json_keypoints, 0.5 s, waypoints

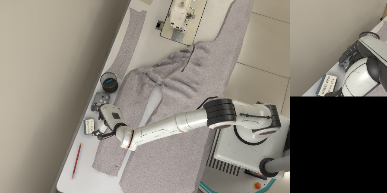R 775 209 78, 54 23 -81, 41 -91 1, 65, tips 22 7 177, 21 125 178, 9 62 106, -14 57 94, -30 55 85. Camera 434 474 1716, 9 -27 -96, -95 -32 0
{"arm": {"points": [709.9, 181.2, 174.6, 757.8, 247.8, 77.4, 792.1, 170.4, 78.1], "thumb": [21.8, 7.4, 176.8], "index": [21.4, 124.6, 178.0], "middle": [9.1, 62.0, 105.7], "ring": [-14.1, 56.9, 94.2], "little": [-30.3, 55.1, 84.7]}}

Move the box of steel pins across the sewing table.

{"arm": {"points": [710.3, 194.0, 165.7, 756.7, 261.8, 68.5, 792.2, 184.5, 68.7], "thumb": [21.7, 6.9, 176.8], "index": [21.4, 125.2, 178.0], "middle": [9.1, 61.3, 105.2], "ring": [-14.2, 56.9, 94.5], "little": [-29.5, 55.2, 84.3]}}
